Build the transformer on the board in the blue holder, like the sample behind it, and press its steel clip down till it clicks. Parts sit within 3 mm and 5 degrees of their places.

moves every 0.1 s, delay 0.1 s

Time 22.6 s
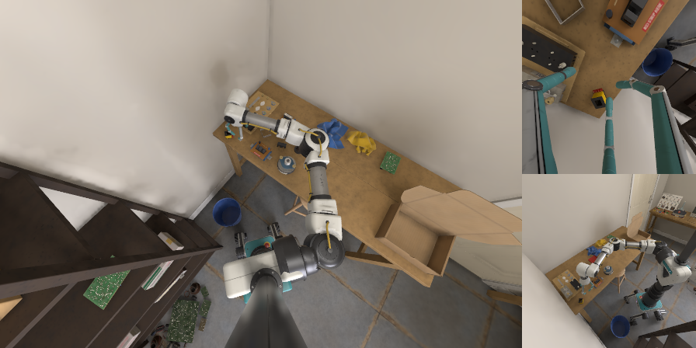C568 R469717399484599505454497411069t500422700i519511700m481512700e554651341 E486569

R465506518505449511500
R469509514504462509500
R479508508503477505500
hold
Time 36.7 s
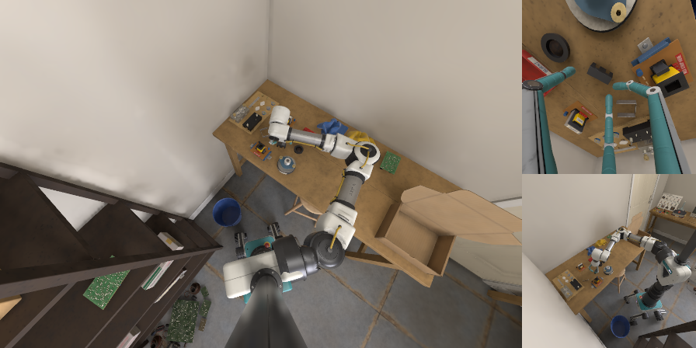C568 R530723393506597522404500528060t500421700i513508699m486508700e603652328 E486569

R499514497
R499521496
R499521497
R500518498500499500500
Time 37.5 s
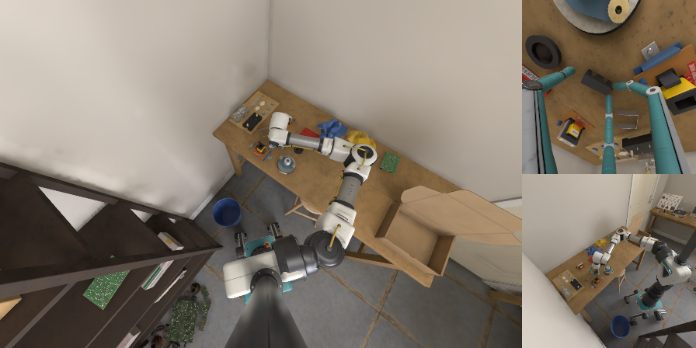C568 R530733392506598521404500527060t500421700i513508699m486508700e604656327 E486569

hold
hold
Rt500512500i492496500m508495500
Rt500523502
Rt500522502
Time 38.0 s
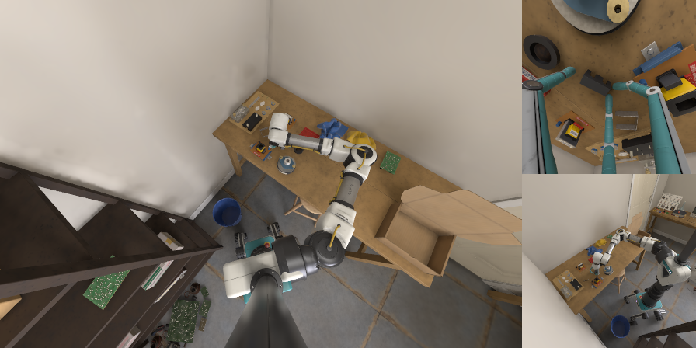C568 R530733392506598521404500527049t500429700i509506699m490506700e603656328 E486569

Rt500518500
Rt500516499i499498500m502498499
Rt500519499i498495500m504495498
Rt500522499i498491499m505491497
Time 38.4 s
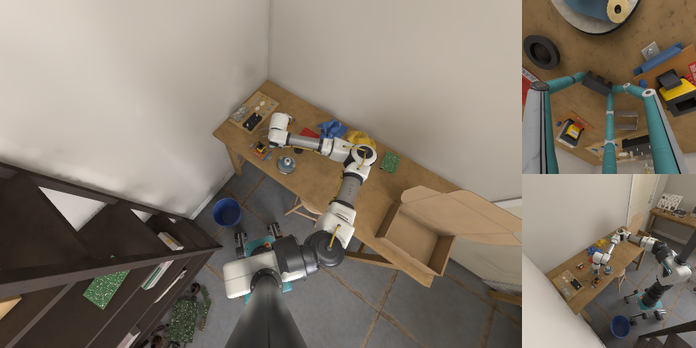C568 R530733392506598521404500527038t500444701i506507700m493507701e603656328 E486569

Rt500523498i497487497m505487495
Ri496483495m506483494
Ri495479494m506479493
hold
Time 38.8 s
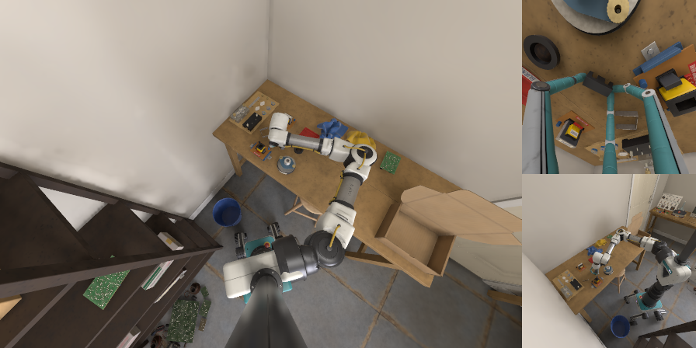C568 R530733392506598521404500527036t500444701i506506700m494507700e603656328 E486569

hold
hold
R499487499500501500500
R498475499499502500500e499488501
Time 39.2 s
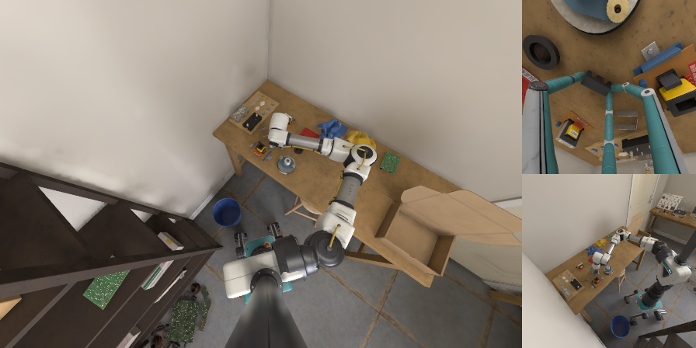C568 R530733392506598521404500527035t500442700i506504700m494504699e603656327 E486569

R492456499497506502500e494480504
R483444498495511503500e484475509
R466441496491518505500
R451447493489522505500
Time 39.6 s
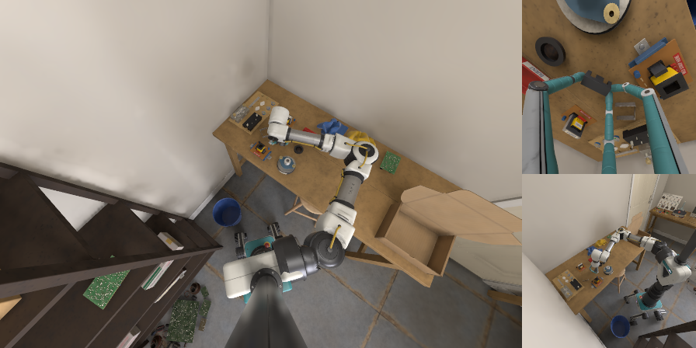C568 R527720392505598518406498534035t500442700i506504700m494504699e599649330 E486569

R439462492488522505500
R436479491490520504500
R447497492492515503500e456498515
R462508493495510502500
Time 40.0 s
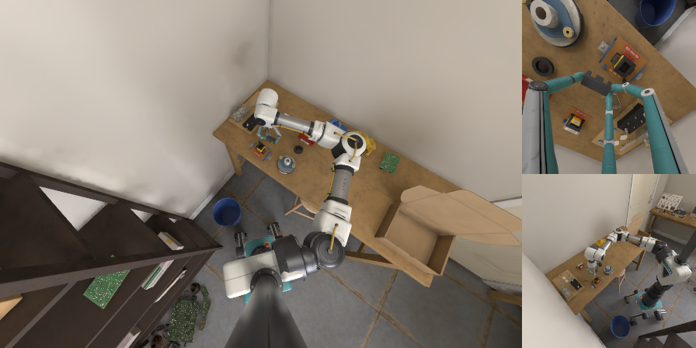C568 R509709389502600504417499556035t500442700i506504700m494504699e583646337 E486569

R479509496
hold
hold
hold
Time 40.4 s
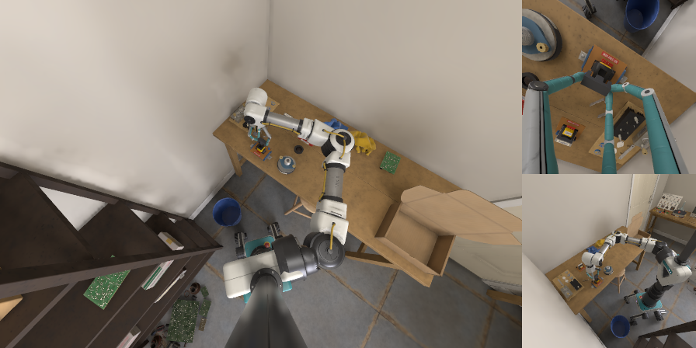C568 R502712388501600501421500561035t500442700i506504700m494504699e579646338 E486569

hold
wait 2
R497503494500500501500
R495508491500500503500
R495510490
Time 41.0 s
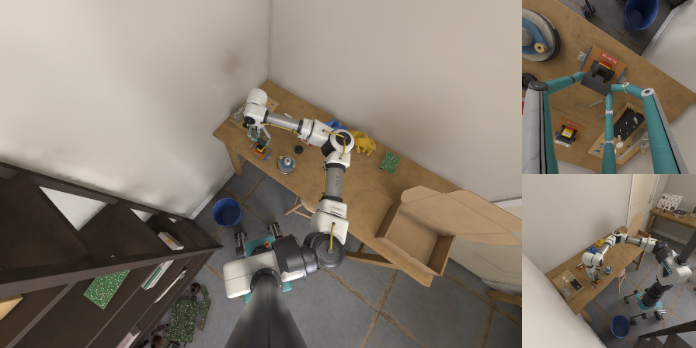C568 R501713387500600501421499561035t500442700i506504700m494504699e580647338 E486569

R496508494
R498505497
hold
R500502499
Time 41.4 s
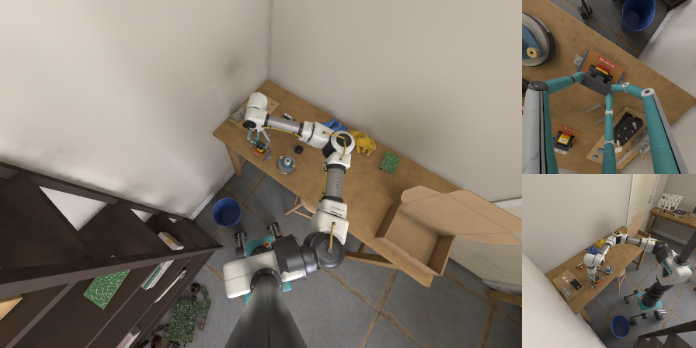C568 R500716386498600501421498561035t500442700i506504700m494504699e581649338 E486569

R501500499
R502500501
R502499502
R501499501501500499500
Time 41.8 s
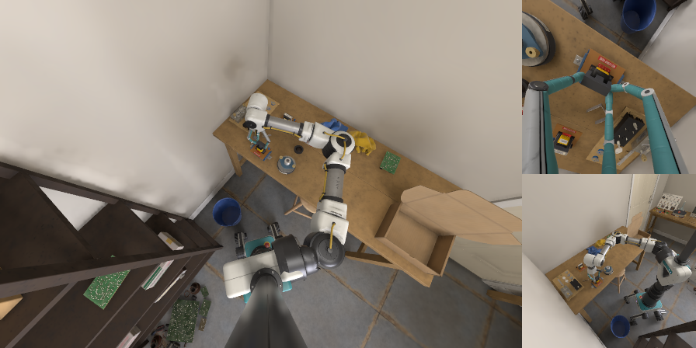C568 R501716386498600501421498561035t500442700i506504700m494504699e581649338 E486569

R499500499503500497500
R498501497506500495500
R496501495509500493500
R495502494510500493500
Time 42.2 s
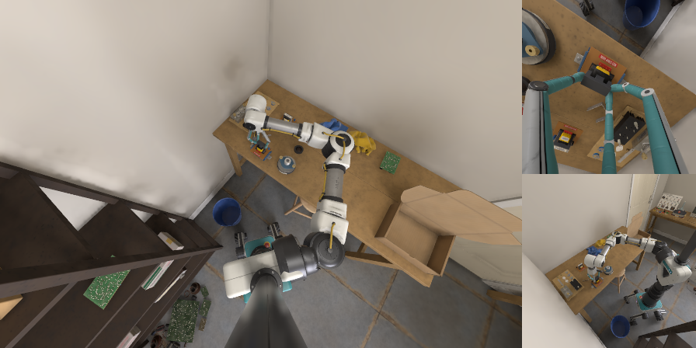C568 R501717387502600506421498561035t500442700i506504700m494504699e580649338 E486569

R495502493509500493500
R496502495506500495500
hold
hold
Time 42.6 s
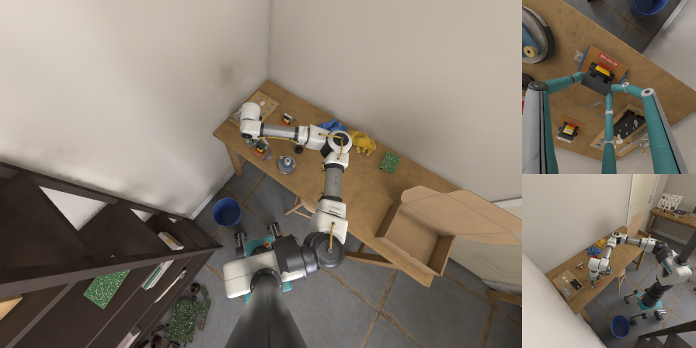C568 R500718386508599514421498561035t500442700i506504700m494504699e578648338 E486569

hold
hold
R498502497503500498500
R497505496505500497500
R497507496
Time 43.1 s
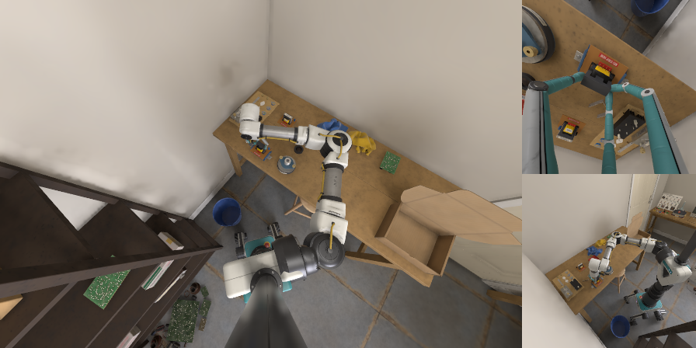C568 R500719386509598515421498561035t500442700i506504700m494504699e578649338 E486569

R498506497503500498500
R499504498
hold
hold
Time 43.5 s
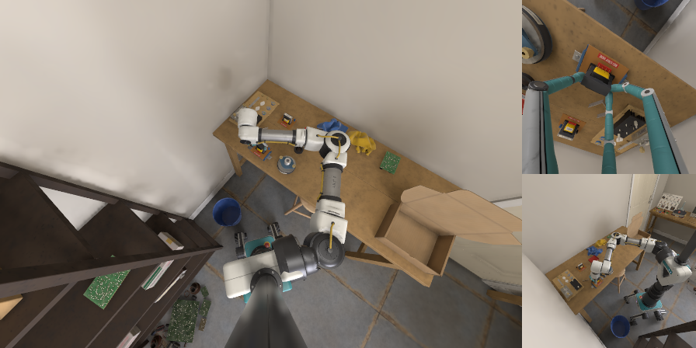C568 R500721385511598519421498561035t500442700i506504700m494504699e577649339 E486569

hold
Rt500484499i510505499m490506499
Rt500479498i508505498m492505498
Rt500476497i508505498m492505498
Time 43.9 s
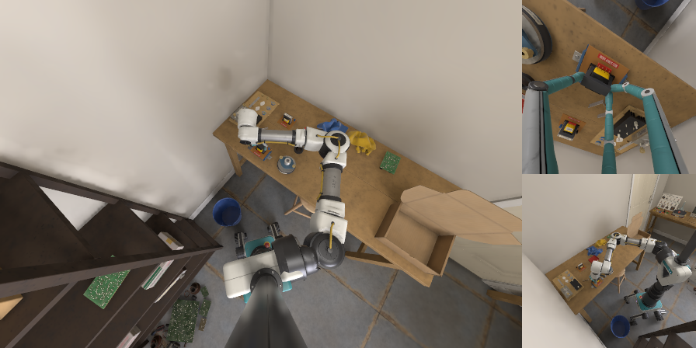C568 R500721385512598519421498561037t500440700i507504699m493504698e577650339 E486569

R500499499t500486499i510507500m490507500
Rt500498501i506504501m494504502
Rt500504502i503502502m496502503
Rm500499502
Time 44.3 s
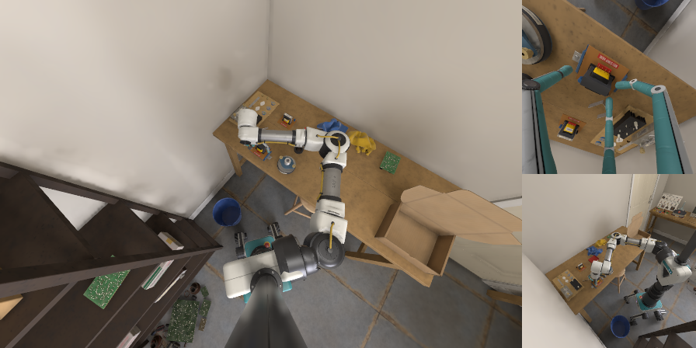C568 R500721385512598519421498561073t500418699i520512699m480512698e577650339 E486569

hold
Rt500501500
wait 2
R499493499
R498486500
R498472501500498499500e498485500
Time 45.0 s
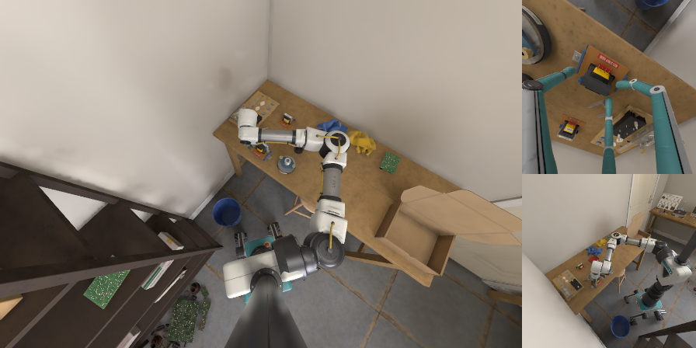C568 R500720385512598519421498561069t500422700i519511700m481511700e577649339 E486569

R500463503499493498500e497480500
R507468511496475494500e497481500
R513482519492456489500e496488500
R515496524489441486500e494495501
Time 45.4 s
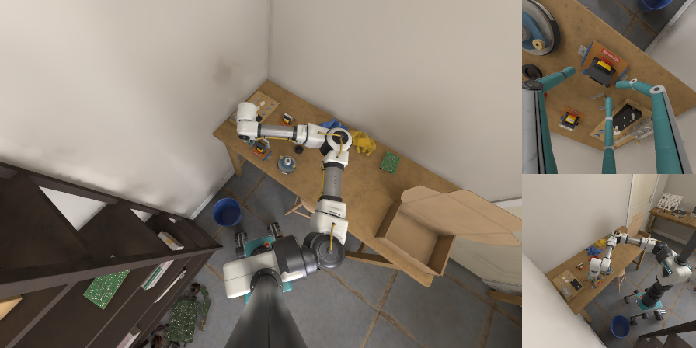C568 R501711388512598518413502549069t500422700i519511700m481511700e577643339 E486569

R515504524488434484500e491497502
R513507520487431485500
R512508518486430485500
R511509517485430486500
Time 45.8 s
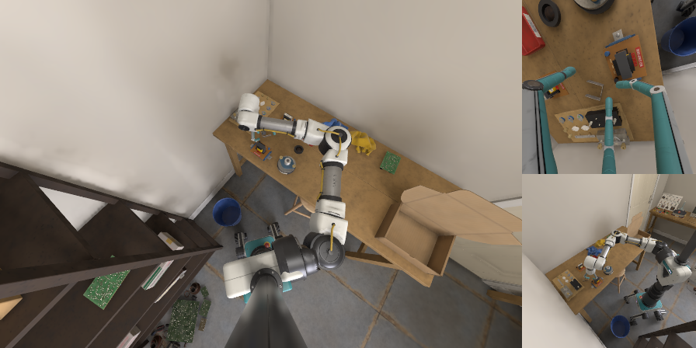C568 R506712395517597515404520478069t500422700i519511700m481511700e574642339 E486569

R510511516484430486500e487502503
R509513516483430487500e486503503
R510514515483430487500e486503503
R509517515483433488500e485506503
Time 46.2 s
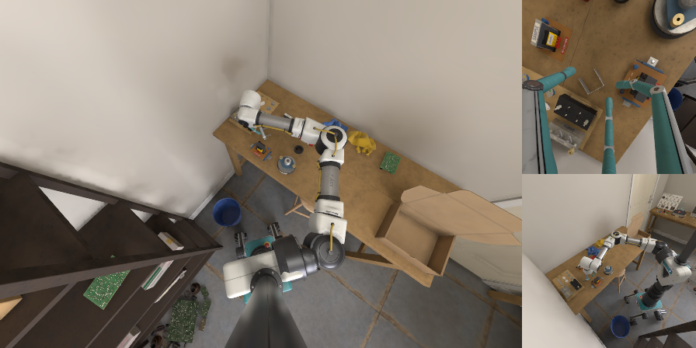C568 R510716400521597511451520415069t500422700i519511700m481511700e570643340 E486569

R508519513483437489500e486508502
R507521511486447492500
R504520507489459494500
R503515503493475496500
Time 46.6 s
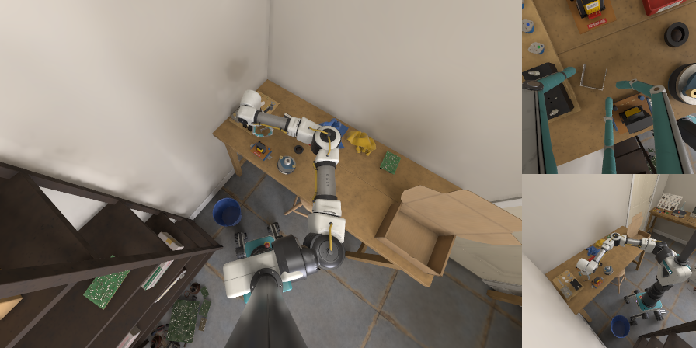C568 R513722405525596509517505402069t500422700i519511700m481511700e567646340 E486569

hold
hold
hold
hold
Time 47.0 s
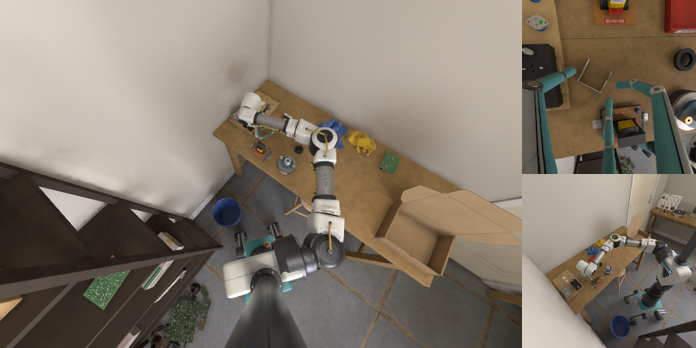C568 R514726405526596508532500405069t500422700i519511700m481511700e566647340 E486569

Ri490494500m510494500
hold
Ri489493500m511494500
Ri494496500m507496500
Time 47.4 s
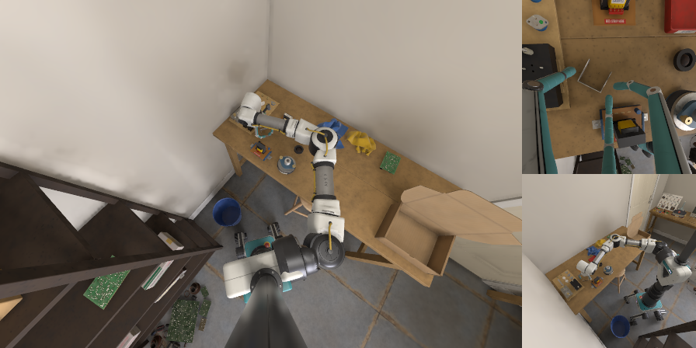C568 R514726405526596509532500405056t500422700i510506700m489506700e566647341 E486569

hold
hold
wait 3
R499506500
R498513501
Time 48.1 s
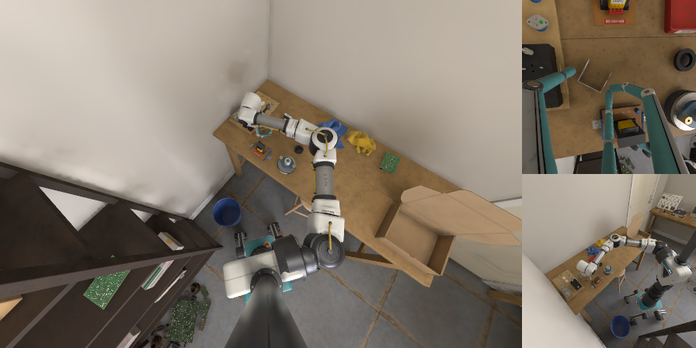C568 R514726405526596509532500405048t500422700i506503700m494503700e566647341 E486569

R498520500500499500500
R499521500
R499519499
R499514500
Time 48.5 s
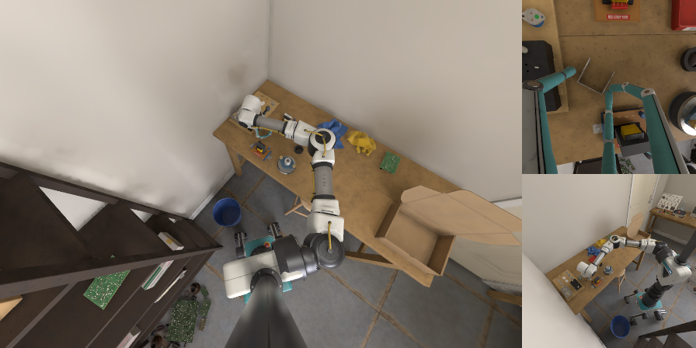C568 R513732406526596509533500406048t500422700i506503700m494503700e565650341 E486569

R498509501
R498505502
hold
hold
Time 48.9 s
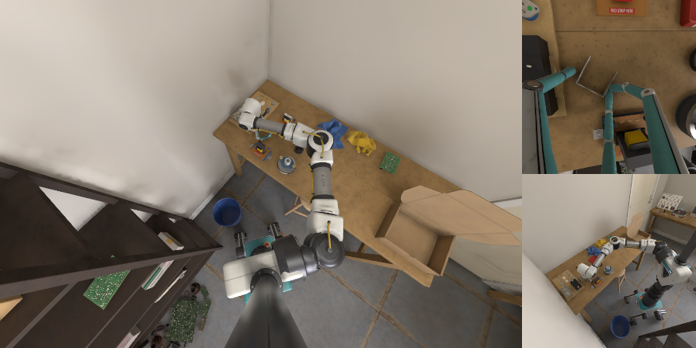C568 R513735407526596509533500406048t500422700i506503700m494503700e564652341 E486569

hold
Rt500512500m498501499
Rt500519501m500500499
Rt500518501
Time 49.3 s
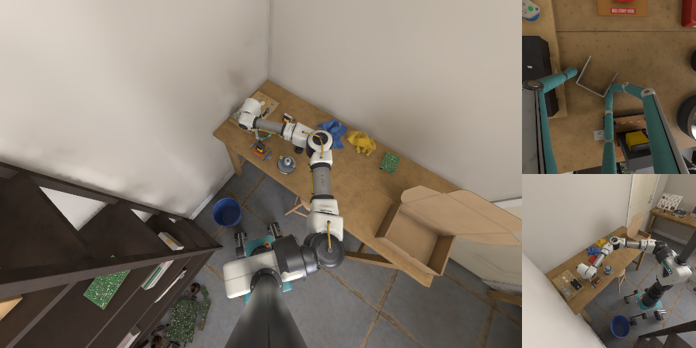C568 R513735407526596509533500406041t500433700i506503700m494504699e564652341 E486569

Rt500517499
Rt500520500i499498499m501498501
Rt500523500i498495498m501495501
Rt500523499i497490497m501490500
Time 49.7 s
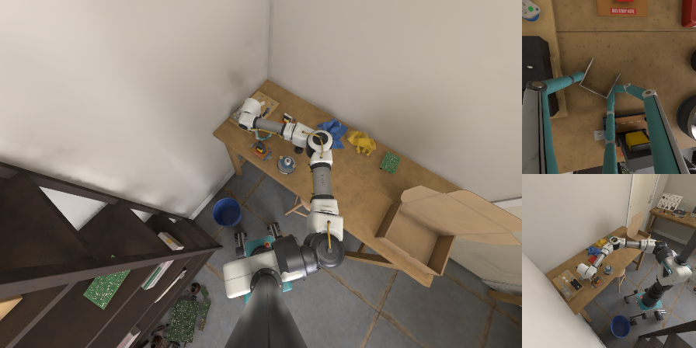C568 R513735407526596509533500406040t500442700i507509701m495509700e564652341 E486569

Rt500523499i495485496m500484499
Rt500523499i494480494m501482497
Ri492478492m502481495
hold
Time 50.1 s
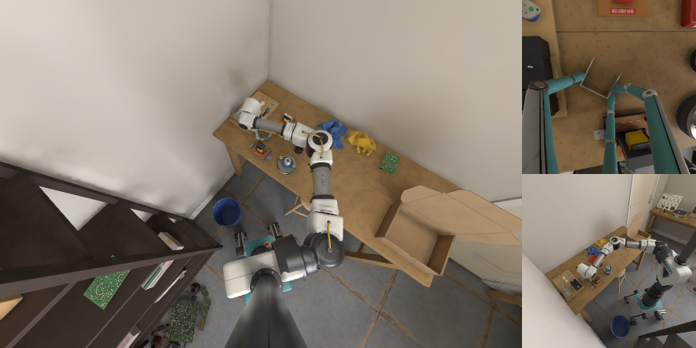C568 R513735407526596509533500406038t500441701i507507700m495507701e564652341 E486569

hold
hold
R499488498503504500500
R499477497506509499500e502487500
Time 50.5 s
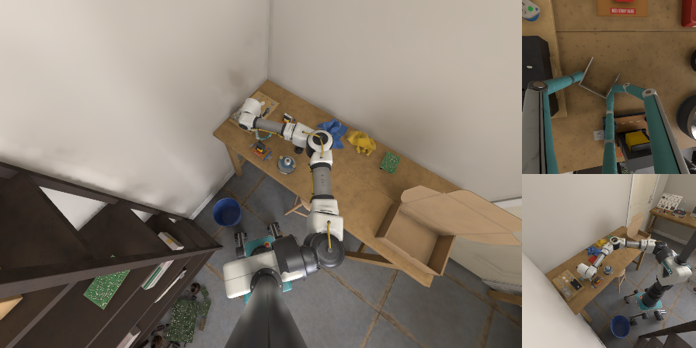C568 R513735407526596509532500405038t500439701i506505699m494505700e564652341 E486569

R498465496514521498500
R496461493522532498500
R495463490530541499500
R494466488536546501500
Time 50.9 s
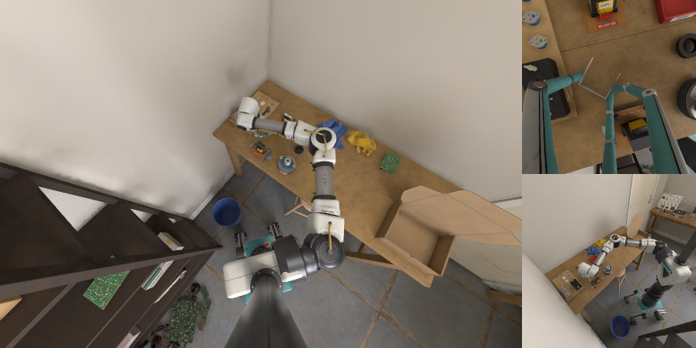C568 R513724406532593520504520402038t500439701i506505699m494505700e566646340 E486569

R493470487539547504500
R492473486541547507500
R491476485543545510500e493493500
R491478483545543513500e486483500
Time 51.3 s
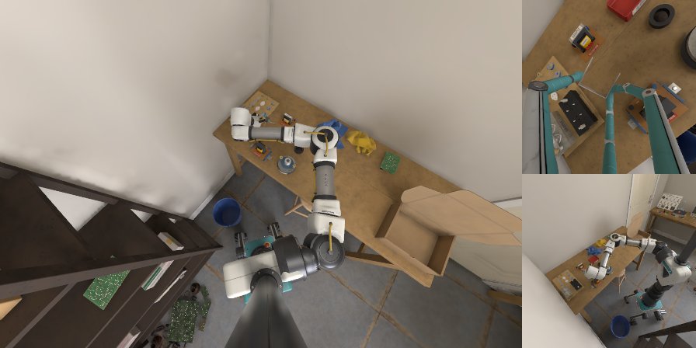C568 R511714403543581540456557430038t500439701i506505699m494505700e565644340 E486569

R490480481546541516500e483470498
R490482480547538519500e476465497
R490484479548536521500e472471497
R489486477548533523500e469478497
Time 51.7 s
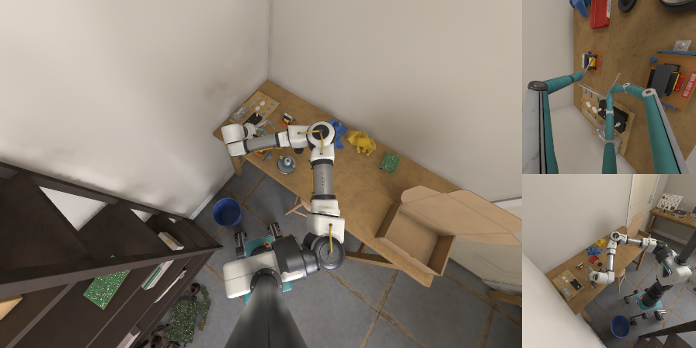C568 R509707399550564558426567491038t500439701i506505699m494505700e559635340 E486569

R488489475549530525500e464481496
R486491472549527527500e457481494
R485494470548523528500e452479491
R484498468545519527500e445481488
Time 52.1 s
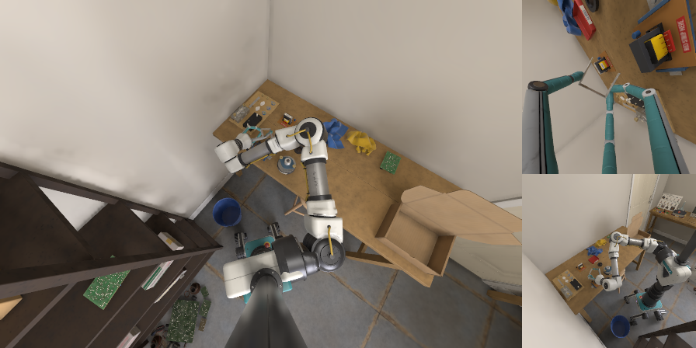C568 R505703392555544571417534544038t500439701i506505699m494505700e546628338 E486569

R486504471538514523500e448485487
R488509475529509518500e454495489
R492508484518505512500e471500493
Re485500496
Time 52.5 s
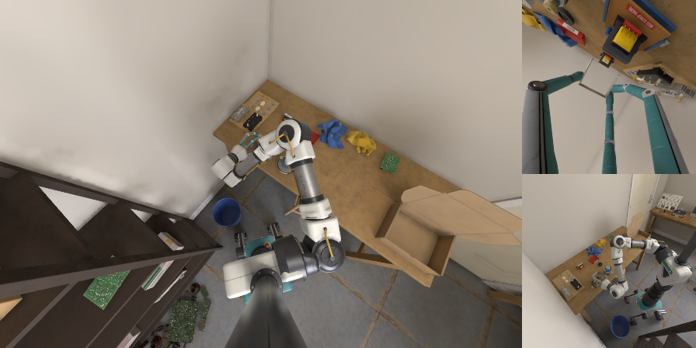C568 R502704384557528577420496560038t500439701i506505699m494505700e531624334 E486569

hold
hold
hold
hold
hold
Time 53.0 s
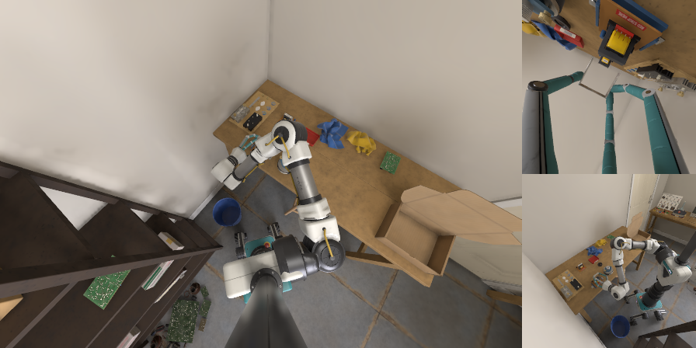C568 R501705384557528578421492561038t500439701i506505699m494505700e530624334 E486569

R499502498500498500500
R500505497499497501500
R500507497
R500506498498498502500
R500505498498499502500
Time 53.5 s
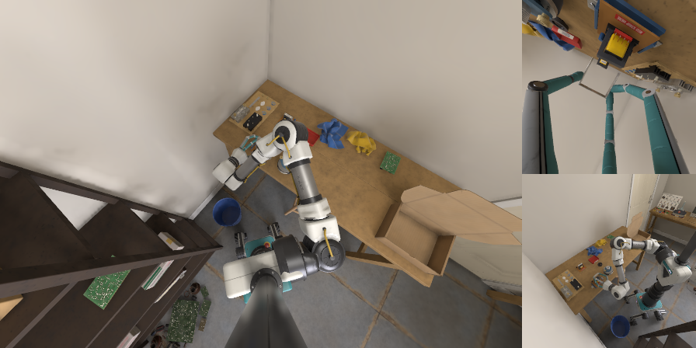C568 R501707384554529579419492558038t500439701i506505699m494505700e531625335 E486569

R499504499497499502500
R499502500
R497501501498500501500
R497503501498500501500
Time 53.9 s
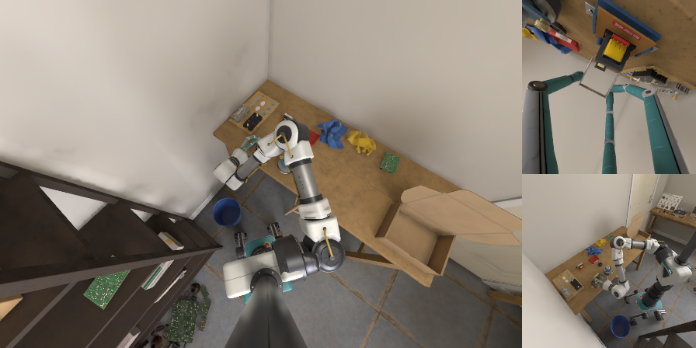C568 R501708384553532578419492558038t500439701i506505699m494505700e532625335 E486569

R498506501497500501500
R498511501495500500500
R498515502493500499500
R498518502492500498500
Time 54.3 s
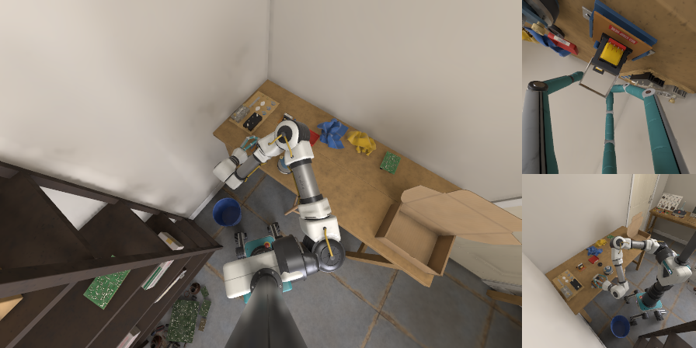C568 R500712385553536577419494559038t500439701i506505699m494505700e532626336 E486569

R498519502492499498500i500497501m500497500
R499518501493499500500i499495501m500495499
R499515501i499492501m501492499
R499512500i497485498m500485497
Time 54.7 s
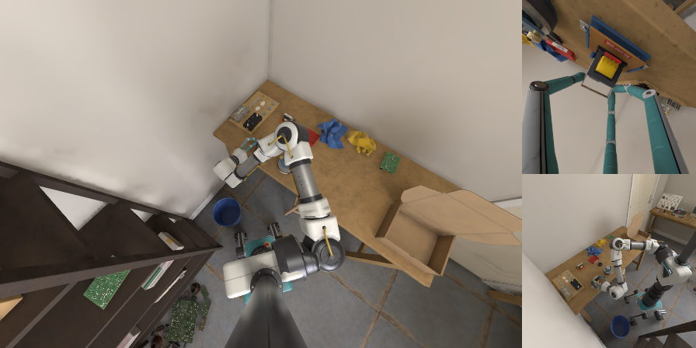C568 R500718385553542574419500558040t500443701i507509702m495510701e533629337 E486569

R499509500499500501500i495479495m502481496
R499506500i495479494m504480494
R499504500
R501502501e499501500
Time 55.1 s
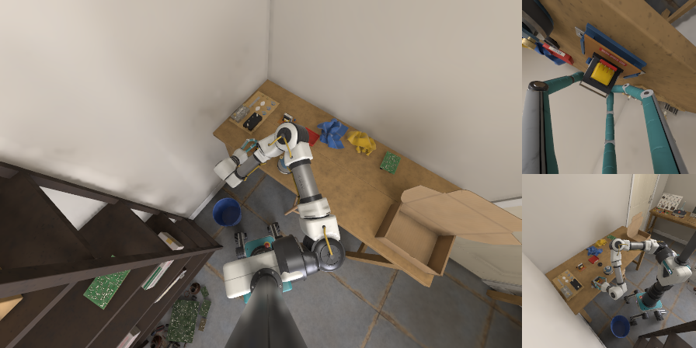C568 R500721386553543573419500558038t500440701i505506701m493506700e533631337 E486569

R503501502
R502501502502500499500
R501502500504500497500
R499503498506500495500
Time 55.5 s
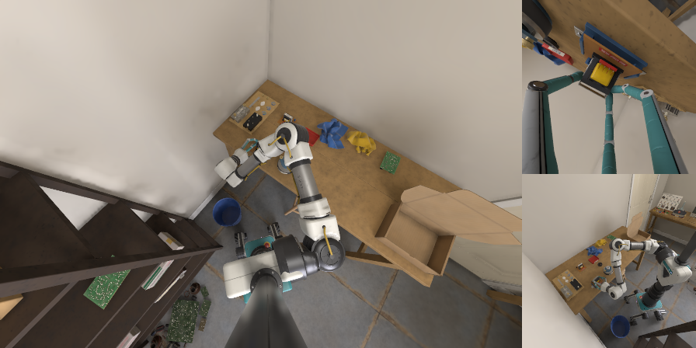C568 R501721386553542574419500558038t500439700i504505700m492505700e533631337 E486569

R497504496507500494500
R496504495508500494500
R496504494508500494500
R496504494506500495500
